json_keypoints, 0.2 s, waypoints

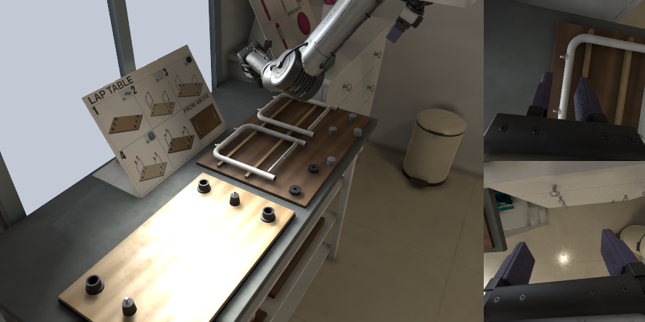R 201 -377 220, 42 6 -91, 14 -99 0, 94. L 467 65 109, 3 -61 -80, -100 -5 0, 33. Base. Camera -226 1188 760, 46 -65 -60, -81 -58 1
{"right": {"points": [150.7, -384.9, 328.2, 192.9, -321.0, 219.6, 209.3, -433.8, 219.5]}, "left": {"points": [463.5, 137.3, 204.9, 440.5, 63.3, 109.5, 493.7, 66.0, 109.5]}, "base": [0.0, 0.0, 0.000]}

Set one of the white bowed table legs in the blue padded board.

{"right": {"points": [150.5, -384.8, 328.2, 192.7, -321.1, 219.6, 209.1, -433.9, 219.5]}, "left": {"points": [452.6, 132.4, 177.9, 430.4, 58.3, 82.5, 483.5, 61.4, 82.5]}}
